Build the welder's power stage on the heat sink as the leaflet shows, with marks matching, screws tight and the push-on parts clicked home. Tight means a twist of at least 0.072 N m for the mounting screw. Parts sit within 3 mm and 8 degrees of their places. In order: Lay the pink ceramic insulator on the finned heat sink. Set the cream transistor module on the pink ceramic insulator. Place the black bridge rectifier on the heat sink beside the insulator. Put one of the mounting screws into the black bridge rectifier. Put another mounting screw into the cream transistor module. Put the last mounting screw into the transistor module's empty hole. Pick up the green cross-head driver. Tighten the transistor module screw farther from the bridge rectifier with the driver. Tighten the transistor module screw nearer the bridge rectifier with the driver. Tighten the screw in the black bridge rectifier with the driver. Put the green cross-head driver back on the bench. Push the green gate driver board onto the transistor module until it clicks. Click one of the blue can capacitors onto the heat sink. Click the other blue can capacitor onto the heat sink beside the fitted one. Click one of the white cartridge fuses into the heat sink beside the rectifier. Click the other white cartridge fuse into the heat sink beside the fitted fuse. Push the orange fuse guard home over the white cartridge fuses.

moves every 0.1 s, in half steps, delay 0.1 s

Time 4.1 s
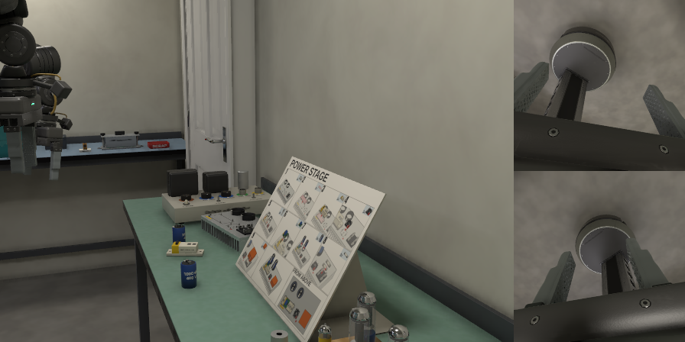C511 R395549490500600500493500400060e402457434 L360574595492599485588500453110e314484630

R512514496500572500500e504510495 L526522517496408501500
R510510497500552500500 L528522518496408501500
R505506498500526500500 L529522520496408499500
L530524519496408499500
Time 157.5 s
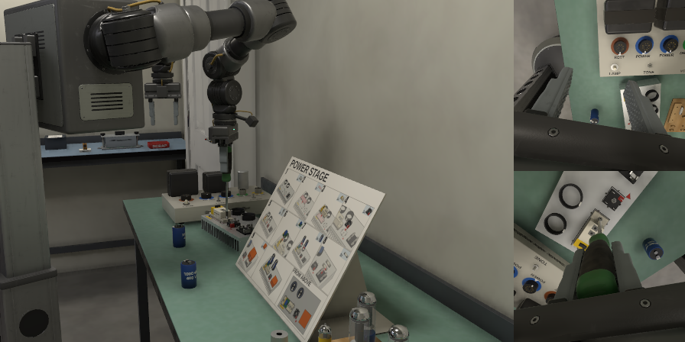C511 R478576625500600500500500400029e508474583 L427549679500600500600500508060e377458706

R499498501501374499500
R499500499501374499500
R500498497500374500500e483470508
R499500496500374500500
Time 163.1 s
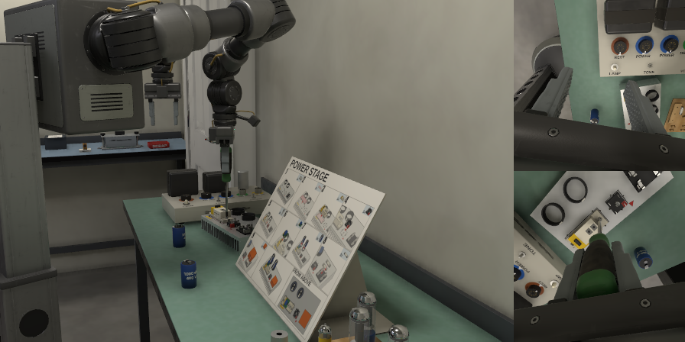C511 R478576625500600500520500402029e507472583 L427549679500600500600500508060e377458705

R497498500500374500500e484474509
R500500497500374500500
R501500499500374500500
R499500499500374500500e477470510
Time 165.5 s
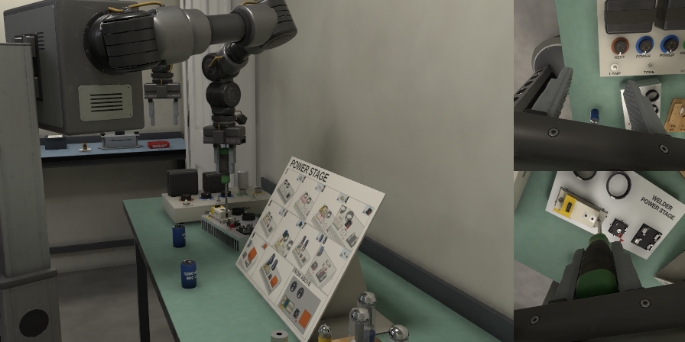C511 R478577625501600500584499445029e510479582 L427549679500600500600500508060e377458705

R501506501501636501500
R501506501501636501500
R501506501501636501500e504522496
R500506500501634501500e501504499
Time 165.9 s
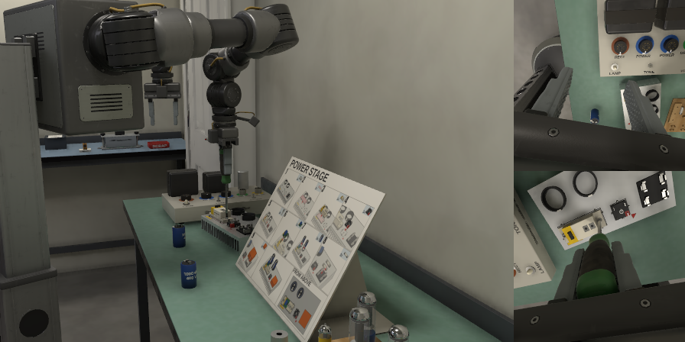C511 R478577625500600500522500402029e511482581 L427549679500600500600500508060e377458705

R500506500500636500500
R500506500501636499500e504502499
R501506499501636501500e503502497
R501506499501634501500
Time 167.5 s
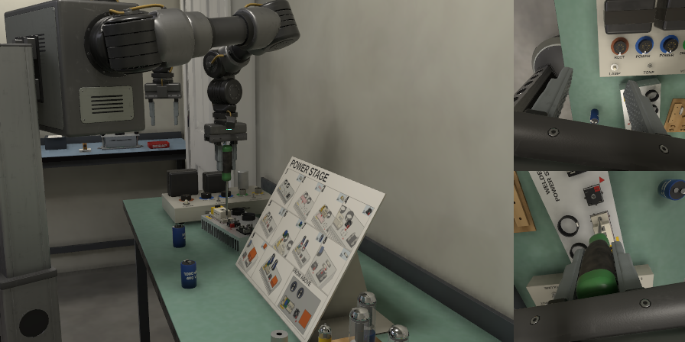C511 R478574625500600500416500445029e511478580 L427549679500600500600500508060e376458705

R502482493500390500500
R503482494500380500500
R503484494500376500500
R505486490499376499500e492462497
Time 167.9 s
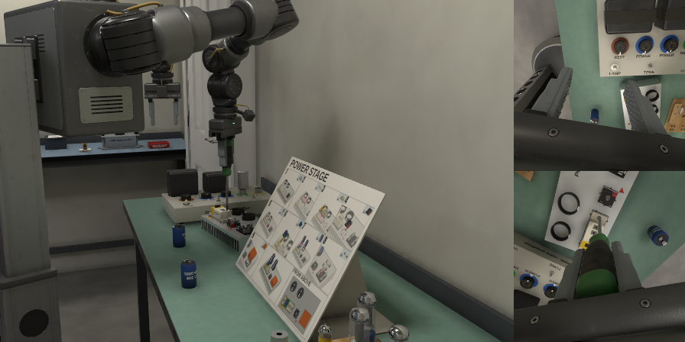C511 R479571624500600500468500405029e510473580 L427549679500600500600500508060e376458705

R505486490499378499500e492462497
R503488489500378500500e492466497
R503490489500378500500e493470495
R506492489500376500500e493472495
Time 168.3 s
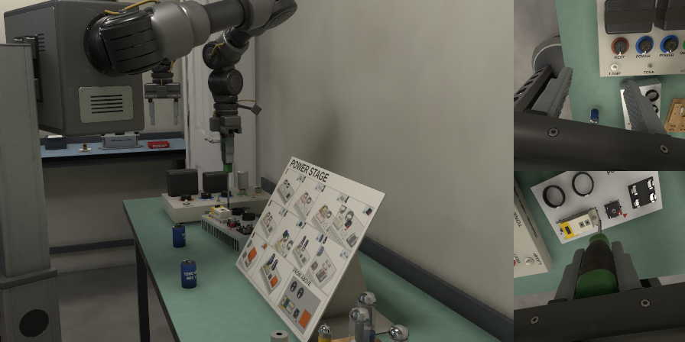C511 R480569622500600500555500417029e508465579 L427549679500600500600500508060e376458705

R506494489500376500500e492470494
R506494489500376500500
R505494488500376500500
R505492488500376500500
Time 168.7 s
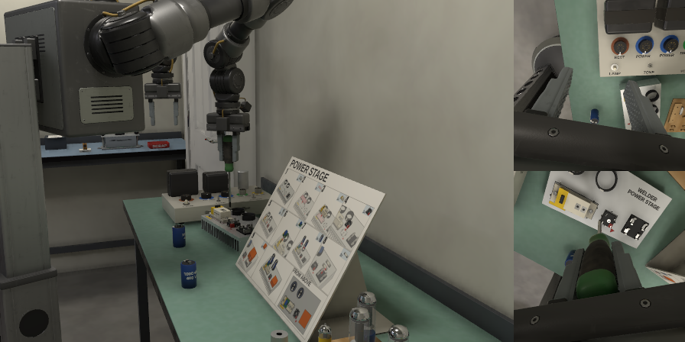C511 R481568620500600500599500484029e507460578 L427549679500600500600500508060e376458705

R506494486500376500500
R506498486500376500500e490476498
R505502485500376500500e496484496
R506504486500376500500e505498493
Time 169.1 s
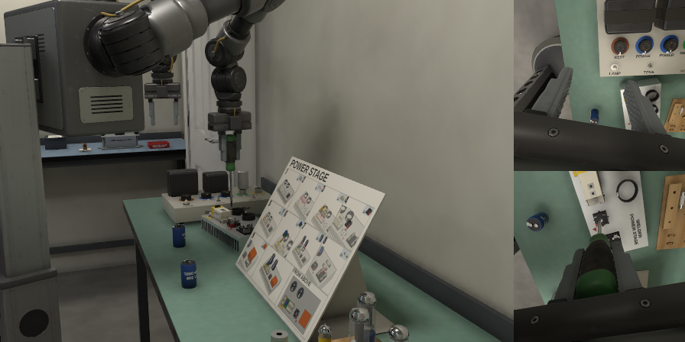C511 R482567617500600500579500561029e506455577 L427549679500600500600500508060e376458705

R505508488500376500500e512508492
R506510489500378500500e515514492
R503514492500384500500e507514499
R503518494500392500500
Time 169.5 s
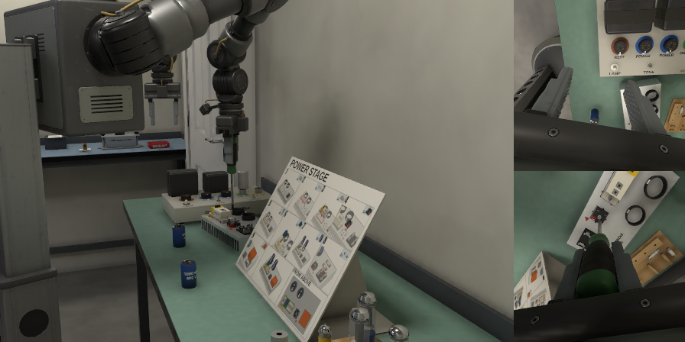C511 R483569615500600500520500598029e507457576 L427549679500600500600500508060e376458705

R502520496499416499500
R500520500500444500500
R499514499500472500500
hold
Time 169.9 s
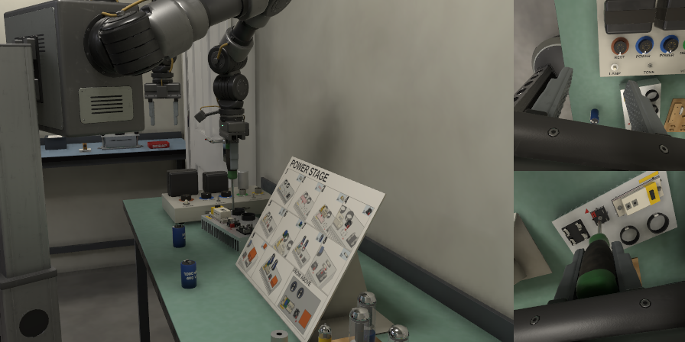C511 R483573615500600500469500595029e508459577 L427549679500600500600500508060e376458705

hold
R500498500
hold
hold
R501506501
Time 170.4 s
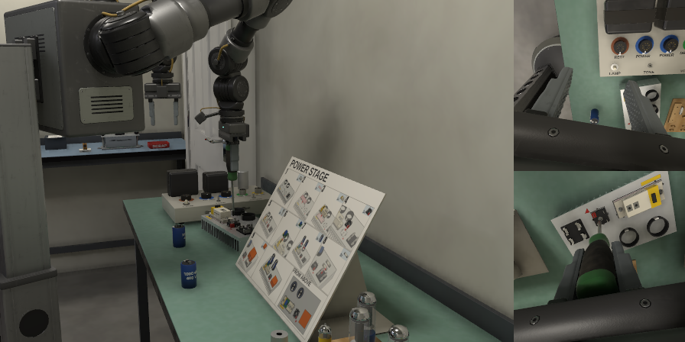C511 R483573614500600500468500595029e508459577 L427549679500600500600500508060e376458705

R501514501
R501520501
R500520500500506500500
R500514500500544500500e522538494
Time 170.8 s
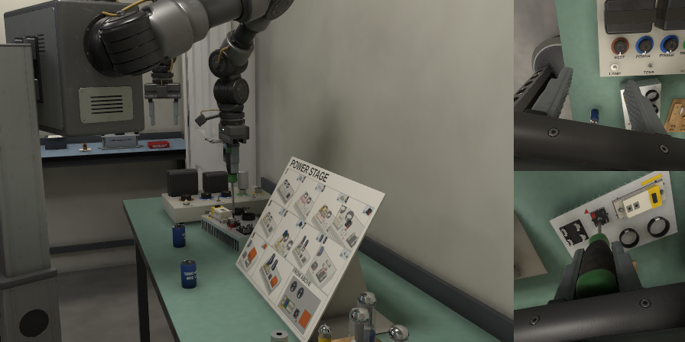C511 R483576615500600500468500595029e508462578 L427549679500600500600500508060e376458705

R500508500500588500500
R500506500500618500500
R501506499501626501500
R500506500501626501500
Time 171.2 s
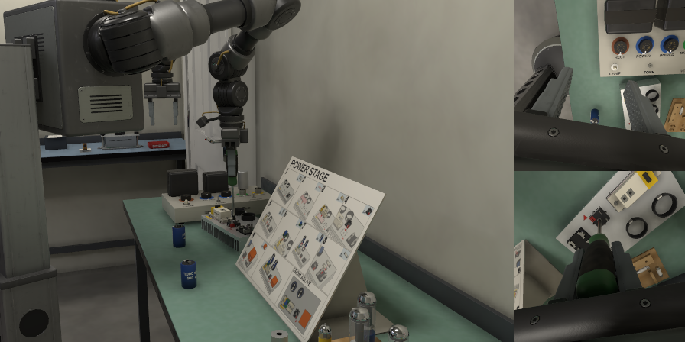C511 R483577615500600500525500597029e512468576 L427549679500600500600500508060e376458705

R500506500500626500500e513526494
R500506500500626500500
R500506500500626500500
R500506500501626501500e510524493
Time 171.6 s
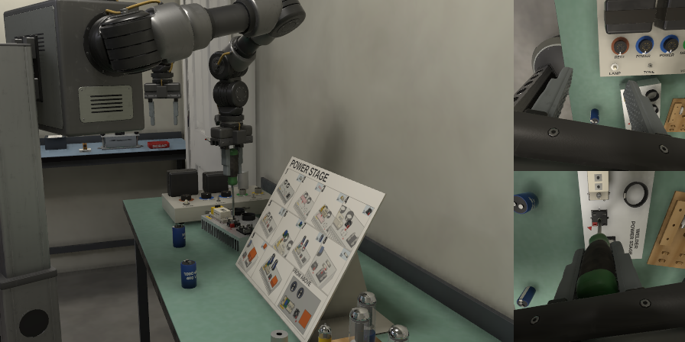C511 R483577615500600500588500548029e514473575 L427549679500600500600500508060e376458705

R500506500501626501500
R500506500501628501500
R501506501501628501500
R501506501501626501500e507522493
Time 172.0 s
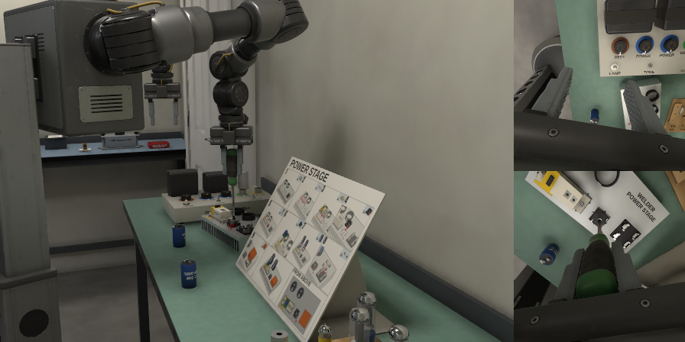C511 R483577615501600500594499467029e516477574 L427549679500600500600500508060e377458705

R501506501500626500500e503510497
R501506501500626500500
R501506501500626500500
R501506501503626500500e509522495
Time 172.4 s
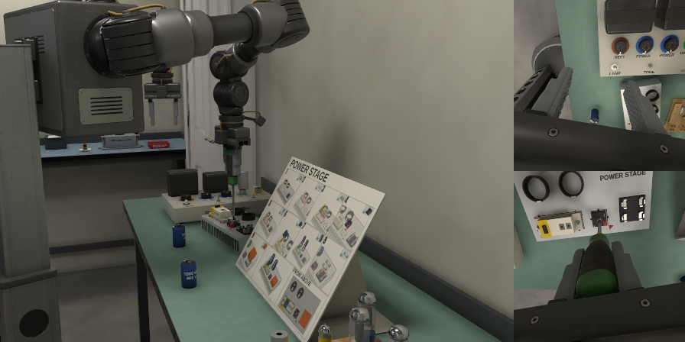C511 R483577615500600499539499408029e517479573 L427549679500600500600500508060e376458705

R503506500503628500500
R503506500503628500500
R503506500501626501500e503514494
R503506500500624500500
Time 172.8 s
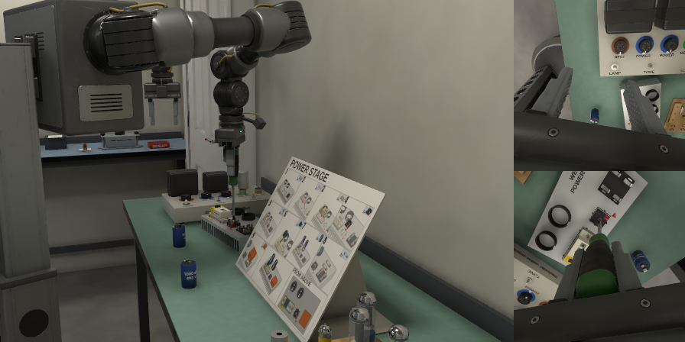C511 R483577615500600500458500409029e518483572 L427549679500600500600500508060e377458705

R500506500500626500500e497492503
R501506499501626499500e499492501
R501506499501626499500
R501506499501626499500
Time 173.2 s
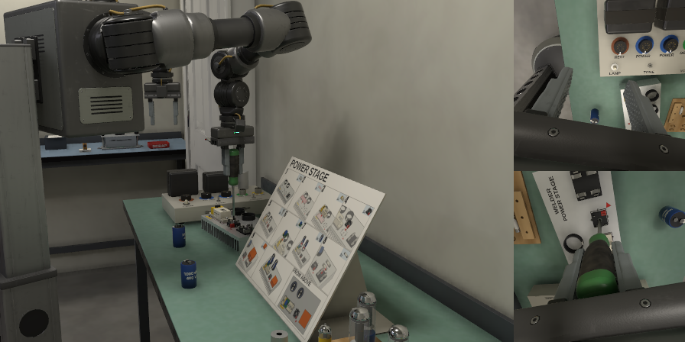C511 R484577615500600500405500469029e518482572 L427549679500600500600500508060e376458705

R501506499500618500500
R501506499501580501500
R501506499500538500500
R500506500501510499500
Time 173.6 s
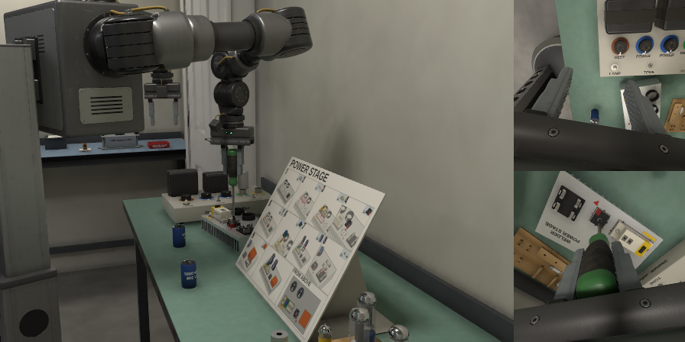C511 R484577615500600500406500533029e519485571 L427549679500600500600500508060e376458705

hold
hold
hold
R503498500500480500500e501488499
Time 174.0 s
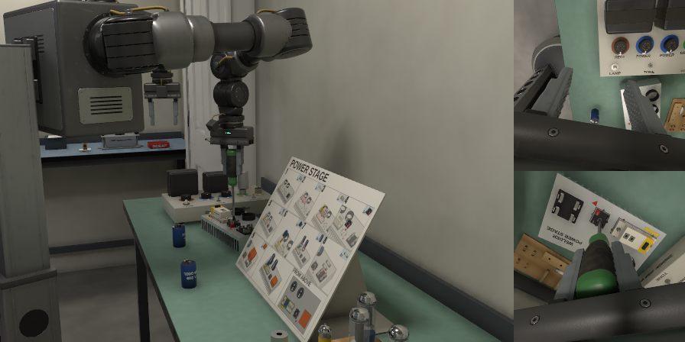C511 R483577615501600500406501535029e519485572 L427549679500600500600500508060e376458705

R501492501500456500500
R501490501500422500500
R499494501501396499500e496478504
R499496499500380500500
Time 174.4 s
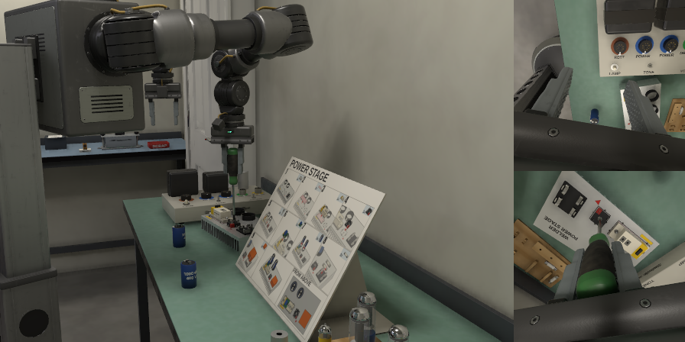C511 R484576615500600500400500501029e518482572 L427549679500600500600500508060e377458705

R499498499500374500500
R500500500500374500500e491478505
R500500503500374500500
R500498500499376499500
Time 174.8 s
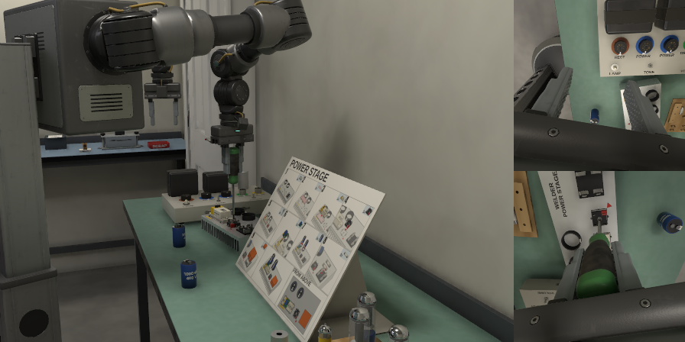C511 R484576615500600500432500427029e517478573 L427549679500600500600500508060e376458705

R500498500500374500500
R497498500500374500500e490474507
R497500500500374500500
R497498500501374499500
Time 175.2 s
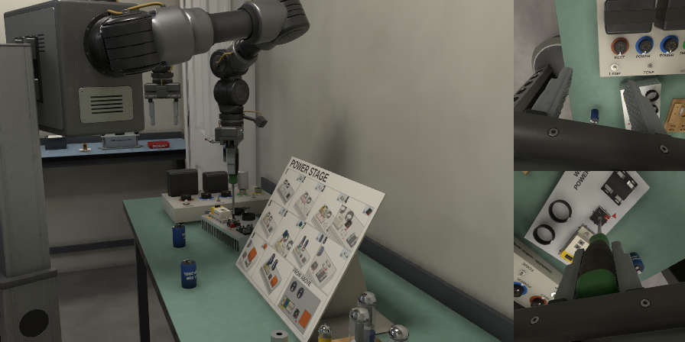C511 R483575615500600500508500400029e515473574 L427549679500600500600500508060e376458705

R499500499500374500500
R500498500500374500500e490478507
R500500500500374500500
R499500499500376500500
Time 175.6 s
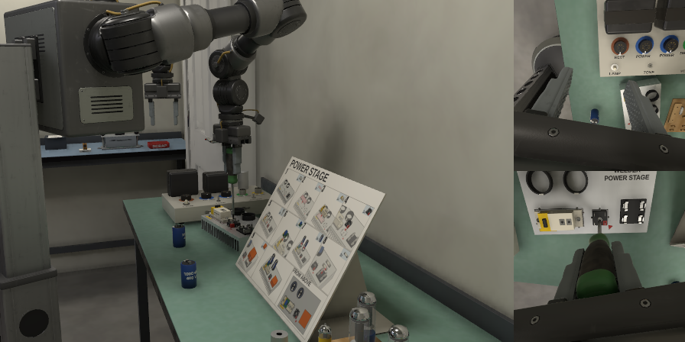C511 R483575615500600500580500440029e513470576 L427549679500600500600500508060e376458705

R500500497500376500500e487478506
R500498497500374500500
R499498499500374500500
R499498499500372500500
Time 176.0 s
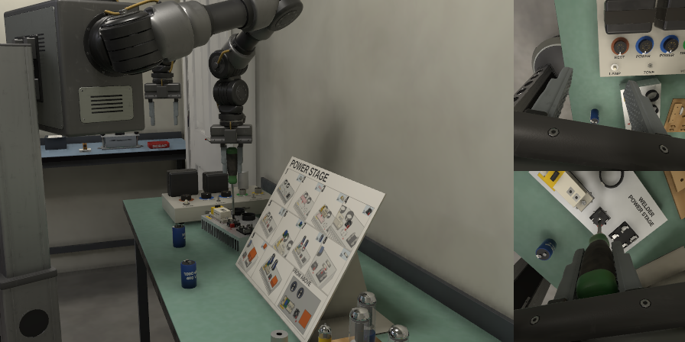C511 R483575615500600500598500518029e511466577 L427549679500600500600500508060e376458705

R500500497500374500500
R501500499500374500500e497494500
R501500499500378500500
R500506500500400500500e501506501
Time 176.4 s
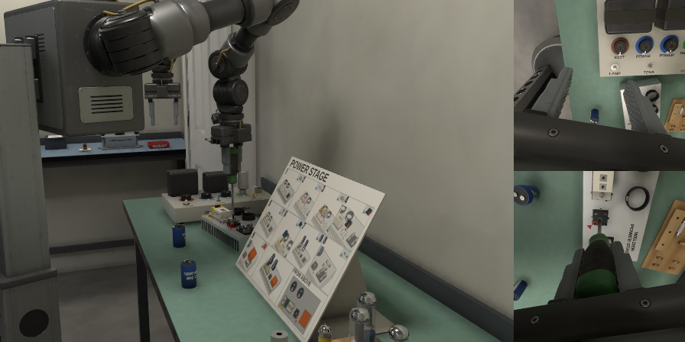C511 R483576615500600500553500585029e510464577 L427549679500600500600500508060e376458705

R500510500500436500500e510522499
R500512500500508500500
R500508500500572500500
R500506500501612501500
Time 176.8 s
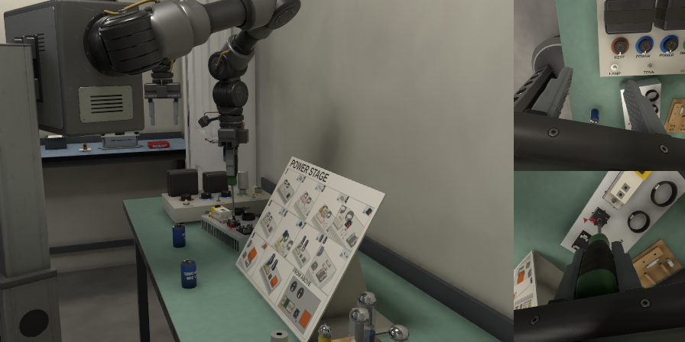C511 R483577615501600500531500595029e512468577 L427549679500600500600500508060e376458705

R500506500501624501500
R500506500501628501500
R500506500501626501500e510524493
R499506501500626500500
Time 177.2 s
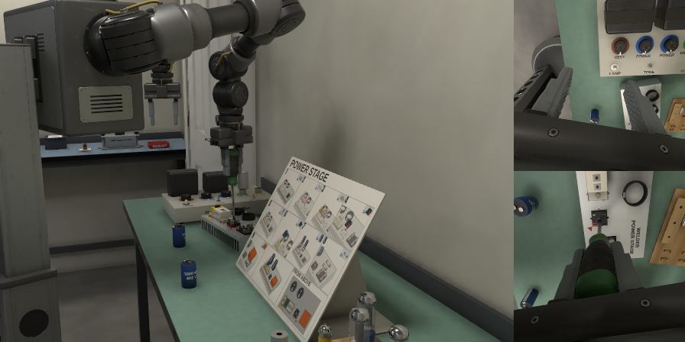C511 R483577615500600500590500544029e514472575 L427549679500600500600500508060e376458705

R499506501500626500500
R499506501501626501500
R501506501501626501500
R501506501501626501500e510522493
